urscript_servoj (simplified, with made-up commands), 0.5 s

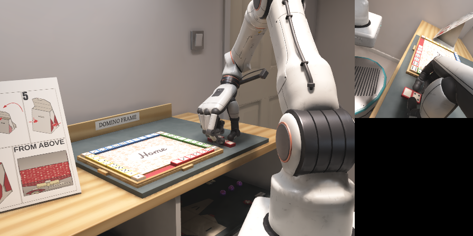R joints 63 34 87 -12 110 -164, 333 -384 21, -17 9 -98, 45 89 0, 9, tips 24 44 154, 25 85 156, 9 62 104, -14 57 92, -30 56 84. Torso joints 449. Base. Camera 50 648 372, 39 -89 -24, -92 -40 -2
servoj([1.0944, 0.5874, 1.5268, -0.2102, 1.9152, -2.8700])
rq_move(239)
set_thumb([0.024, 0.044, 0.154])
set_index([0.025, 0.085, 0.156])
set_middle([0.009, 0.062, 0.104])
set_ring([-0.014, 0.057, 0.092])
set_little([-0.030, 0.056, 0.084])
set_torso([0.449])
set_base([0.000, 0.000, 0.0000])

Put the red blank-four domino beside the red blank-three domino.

servoj([1.1062, 0.5397, 1.5413, -0.1883, 1.9268, -2.8267])
rq_move(255)
set_thumb([0.025, 0.051, 0.152])
set_index([0.026, 0.078, 0.154])
set_middle([0.009, 0.062, 0.095])
set_ring([-0.014, 0.058, 0.084])
set_little([-0.030, 0.057, 0.077])
